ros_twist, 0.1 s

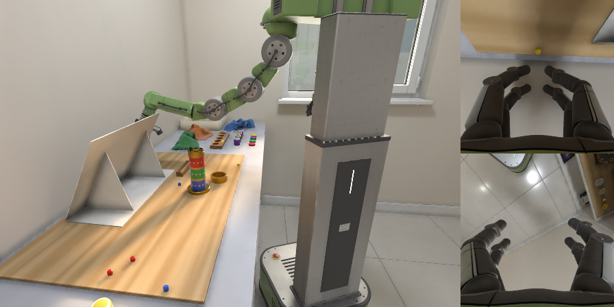R 465 -262 956, 0 -1 -100, 81 59 0, 100, tips 19 -58 146, 18 59 147, -18 58 147, -18 -58 147. L 387 789 879, 16 40 -90, -93 37 0, 22, tips 18 19 147, 18 -19 147, -18 -19 146, -18 18 146. Base. Camera -856 624 1260, 91 -23 -34, -25 -97 -2

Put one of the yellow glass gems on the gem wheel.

right_twist: {linear: {x: 0.000, y: 0.000, z: 0.000}, angular: {x: 0.00, y: 0.00, z: 0.00}}
right_gripper: {position: 0.101}
right_thumb: {thumb_x: 0.000, thumb_y: 0.000, thumb_z: 0.000}
right_index: {index_x: 0.000, index_y: 0.000, index_z: 0.000}
right_middle: {middle_x: 0.000, middle_y: 0.000, middle_z: 0.000}
right_ring: {ring_x: 0.000, ring_y: 0.000, ring_z: 0.000}
left_twist: {linear: {x: -0.013, y: -0.006, z: -0.084}, angular: {x: 0.66, y: -0.19, z: 0.08}}
left_gripper: {position: 0.022}
left_thumb: {thumb_x: 0.000, thumb_y: 0.000, thumb_z: 0.000}
left_index: {index_x: 0.000, index_y: 0.000, index_z: 0.000}
left_middle: {middle_x: 0.000, middle_y: 0.000, middle_z: 0.000}
left_ring: {ring_x: 0.000, ring_y: 0.000, ring_z: 0.000}
cmd_vel: {linear: {x: 0.000, y: 0.000}, angular: {z: 0.00}}
